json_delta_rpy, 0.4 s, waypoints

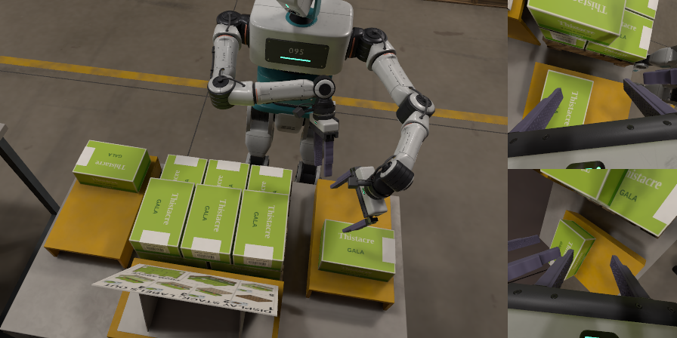R 448 142 1030, 50 17 -85, -78 -33 -53, 77. L 586 208 1032, -12 -35 -93, -90 -37 25, 126. Base. Camera 1201 43 2068, -56 -9 -82, -18 98 1

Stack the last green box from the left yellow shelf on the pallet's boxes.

{"right": {"position": {"x": 58.4, "y": 11.5, "z": 11.3}, "rotation": {"roll": -8.9, "pitch": -4.2, "yaw": 24.5}}, "left": {"position": {"x": 26.5, "y": 61.5, "z": 9.4}, "rotation": {"roll": 0.0, "pitch": 0.2, "yaw": 24.4}}, "base": {"forward": -0.1, "left": 0.0, "turn_left": 0.0}}
